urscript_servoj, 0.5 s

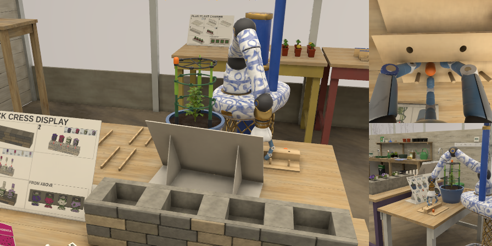R joints -29 50 15 102 -21 31 -23, 415 305 23, -1 1 -100, 17 98 1, 46, tips 0 -31 146, 26 16 147, -27 16 146. Torso joints 482. Base. Camera 1744 838 769, -76 -53 -39, -57 82 0
servoj([-0.4976, 0.8697, 0.2677, 1.7764, -0.3751, 0.5468, -0.3989])
rq_move(173)
set_thumb([0.000, -0.031, 0.146])
set_index([0.026, 0.016, 0.147])
set_middle([-0.027, 0.016, 0.146])
set_torso([0.482])
set_base([0.000, 0.000, 0.0000])

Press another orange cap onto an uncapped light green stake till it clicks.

servoj([-0.4982, 0.8704, 0.2672, 1.7767, -0.3759, 0.5460, -0.3991])
rq_move(206)
set_thumb([0.000, -0.021, 0.146])
set_index([0.018, 0.010, 0.147])
set_middle([-0.019, 0.012, 0.146])
